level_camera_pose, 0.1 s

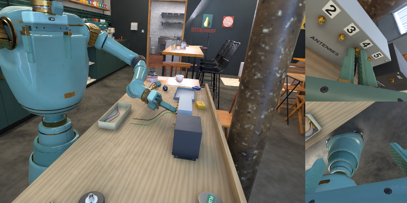R -305 94 599, 0 100 0, -50 0 -87, 110. L 112 334 801, 86 30 -41, -16 -62 -77, 7. Base. Camera 1255, 2 35 94, 100 -5 0
R424523400500600500450500413110 L528584450586530459484438423007 B500500500

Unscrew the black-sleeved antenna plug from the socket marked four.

L528584450585521451490416447005
